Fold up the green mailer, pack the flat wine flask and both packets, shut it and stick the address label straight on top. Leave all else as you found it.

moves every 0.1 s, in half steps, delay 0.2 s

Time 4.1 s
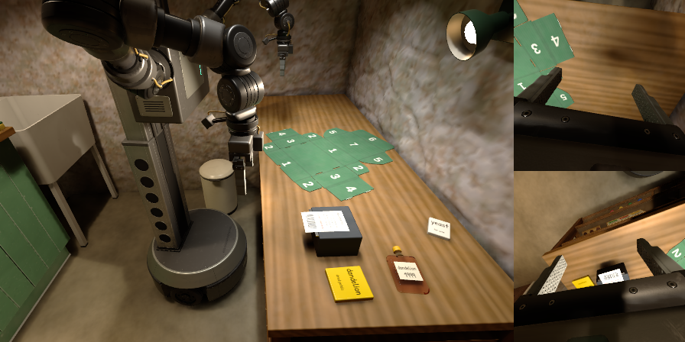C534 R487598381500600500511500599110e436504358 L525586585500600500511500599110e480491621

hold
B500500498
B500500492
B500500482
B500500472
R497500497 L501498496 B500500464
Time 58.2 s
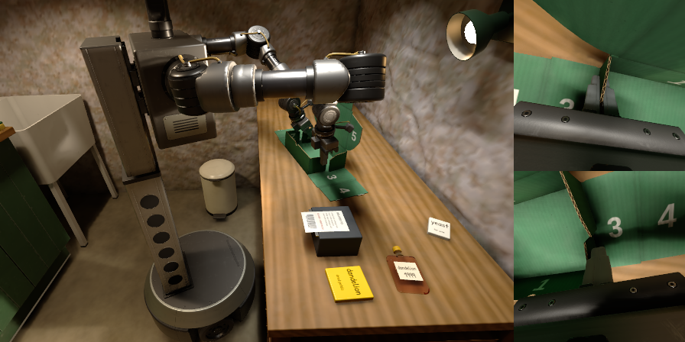C534 R556637457511598513530510405000e552543395 L556645524553583516529500404002e495547554

R535494418539504498500
R543492422539504498500
R546490425540506500500e419520374
R550490424540506500500
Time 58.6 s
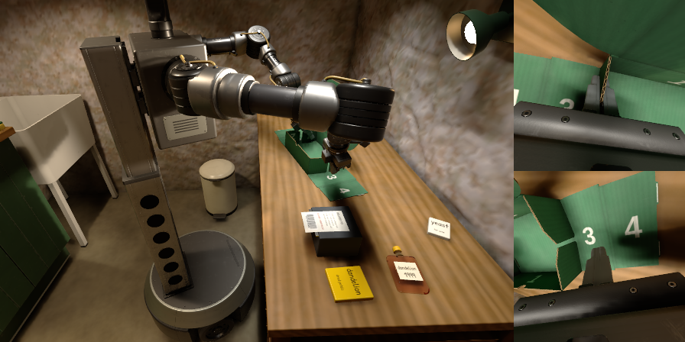C534 R562636441513592537528533410000e543548363 L556645524553583516529500404002e495547554

R550490424540506502500
R552490423539506503500
R550490426537504503500
R533492450525502501500
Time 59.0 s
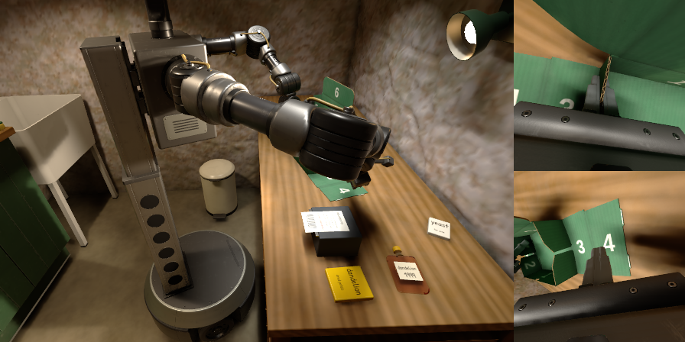C534 R572634425514579560524556421000e528552341 L556645524553583516529500404002e495547554

hold
R504500501
hold
hold
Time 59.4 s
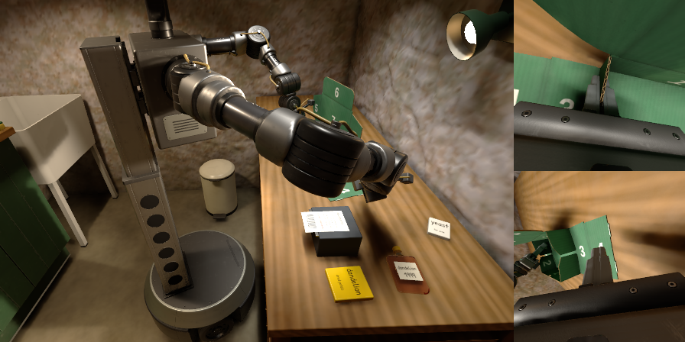C534 R577632416514569571523567430000e521554334 L556645524553583516529500404002e495547554

hold
hold
R503502503
R504502505
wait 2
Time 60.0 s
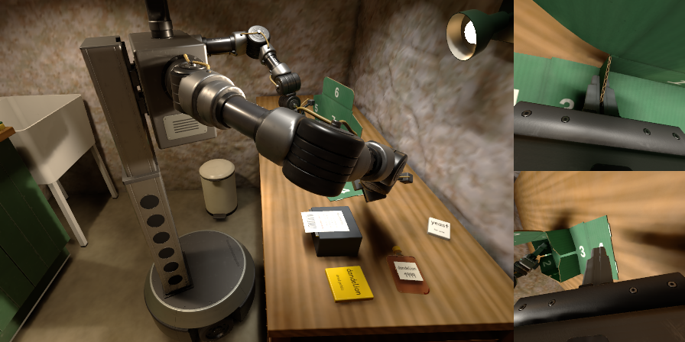C534 R577632417514569571523567429000e521554335 L556645524553583516529500404002e495547554

hold
R500522506 L504512505488500489500
R500542513 L502510508477498486500
R498550520 L502510508474498485500
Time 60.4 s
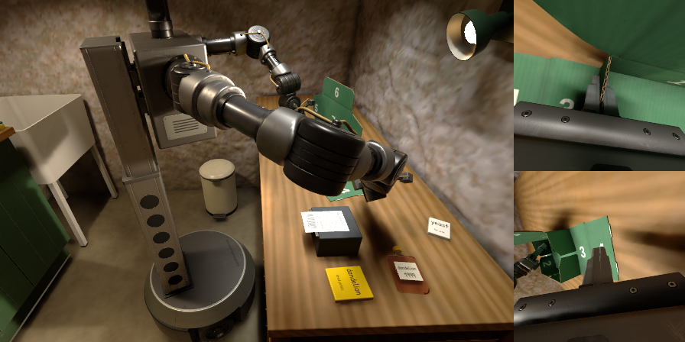C534 R577633417514569571523567429000e521554335 L556645524553583516529500404002e495547554

R496536526 L504510505482498489500
R490518541500502500500
R484500555e515498516 L505510503498500492500
R487478552
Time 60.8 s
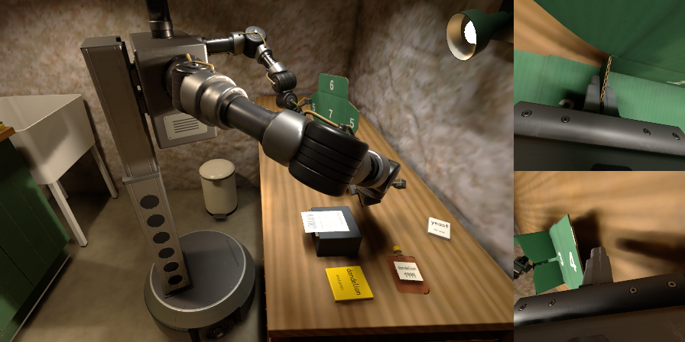C534 R576641421514570570522567429000e524558338 L556645525557582504530484406002e491548564

R491460538
R490444541 L504512499505500494500
R485434555502498501500 L505512496511500496500
R481434569 L505512494513500496500
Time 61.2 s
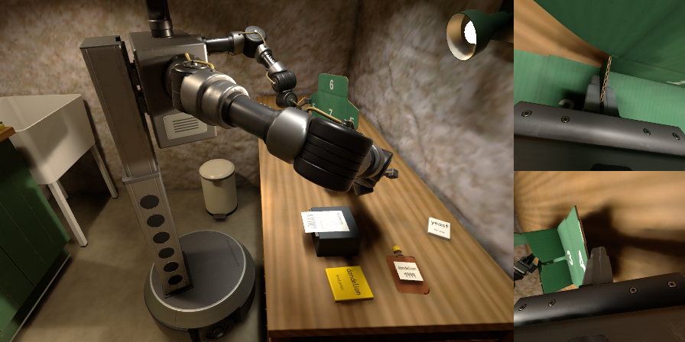C534 R574635429515569570522567429000e526556340 L556644526557582504530484406002e491548565

R481444573502500501510 L505512496513500496500
R482460570504500501500 L503512497515500495500
R485478559505500503524 L503512497518500497500
R488488550e523498526 L503512497517502495500
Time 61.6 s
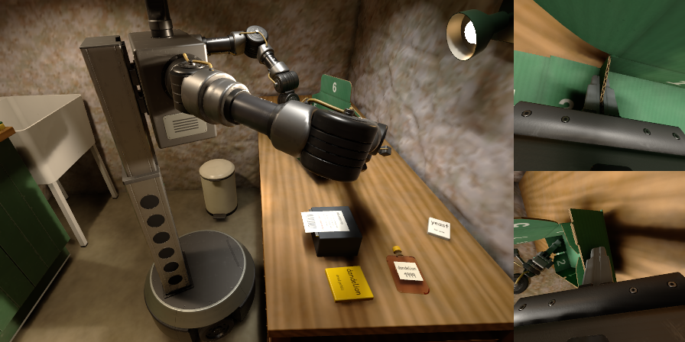C534 R570623442514569571522568430001e528553342 L556644525554584510530492405002e493547561

R487494548502500501512e523498528
R485500555502500501500e524502530 L502512499506502494500
R483502560502500501507e525506532
R486504548e521502529
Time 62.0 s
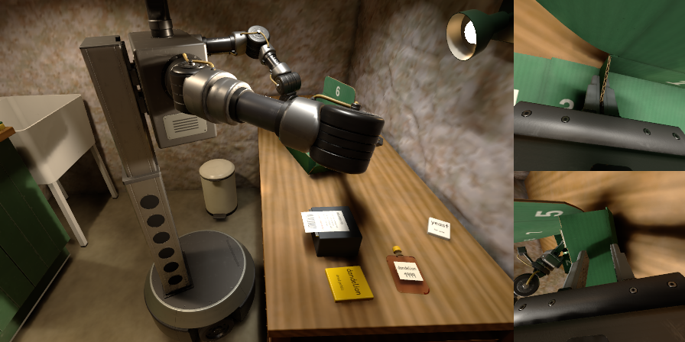C534 R567621452514567573521570432035e533553347 L557644525553584516530499405002e495547556

R491504532502500499510 L502512499
R495508525
R494514523500500500508
R494522523
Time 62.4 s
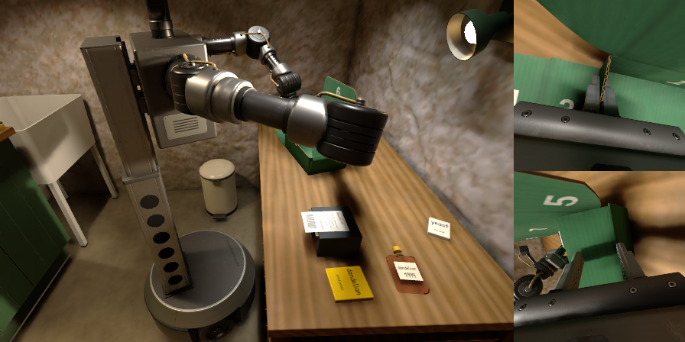C534 R564622460514566574521571433052e537554352 L557644525553583516530500404002e495547555

R494526523498500501504
R496528520
R497526518500500500504
R496528516
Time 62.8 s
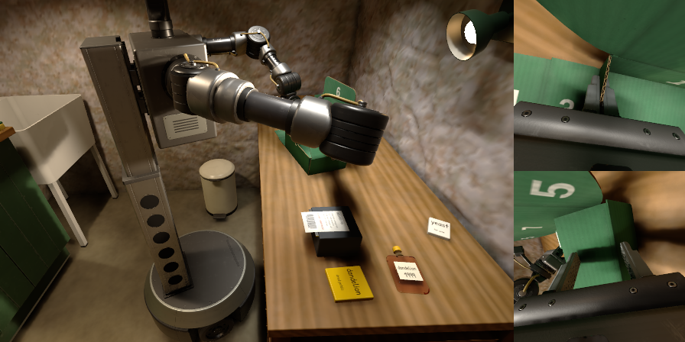C534 R563625465514566574521571433064e539556356 L557644525553583516530500404002e495547555

R496530514493500498492
R497532511461500489500
R499530509427498481487e564432633
R501524504417498475500e564420669
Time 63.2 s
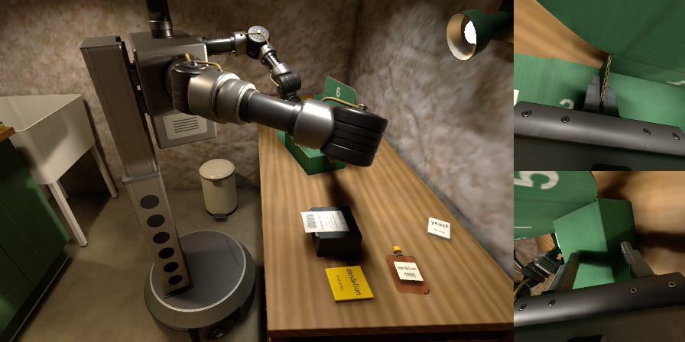C534 R562630467514568572521569431061e541559360 L557644525553583516529500404002e495547555

R504522501428500478493e547432668
R506528494442500482500e527454651
R508530491452500486500e516474635
R507534488454500485500e506488628
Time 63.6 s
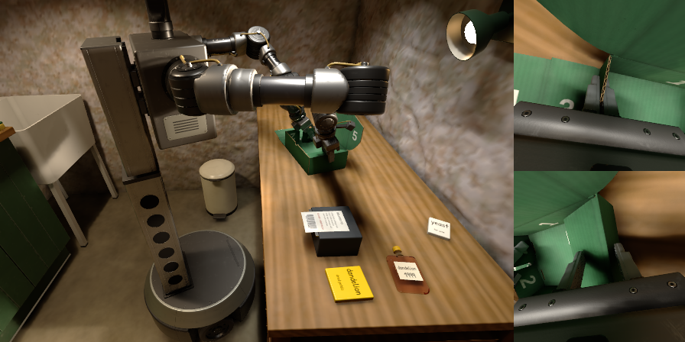C534 R562635468526591532529524407046e551547386 L557644525553583516529500404002e495547555

R507532489454500487500
R505532490460500487500
R505526490470502490475
R505520488479502494500
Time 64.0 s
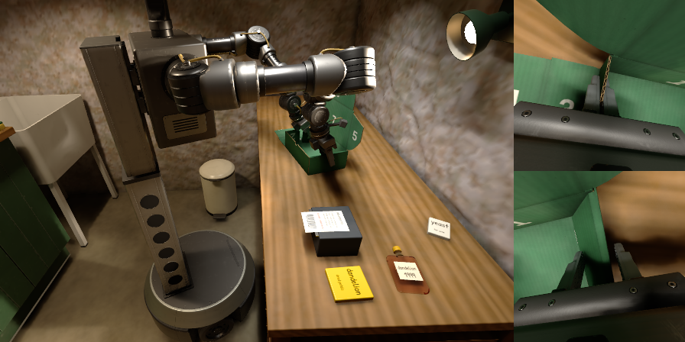C534 R563641466534594504530493405046e553543411 L557644525553583516529500404002e495547555

R506514486487500498464
R507514483491500499500
R507518483487500498500
R504522493489500497500
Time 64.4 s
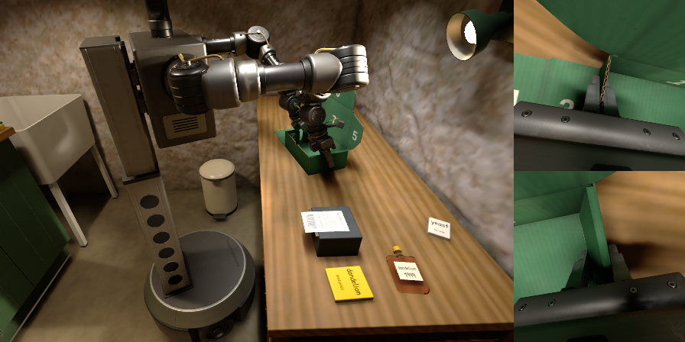C534 R563643464538593495529483406022e552544421 L557644525553583516529500404002e495547555

R504524493493500498500
R505526494502500501500
R503528497510500505500
R502528499517502507500
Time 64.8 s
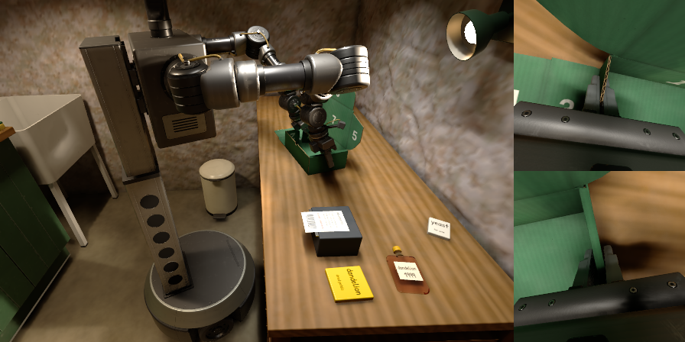C534 R563643464537593497529485406015e552544419 L557644525553583516530500404002e495547555

R502530499517502507500
R503530497
R503530497498500501500
R503532497
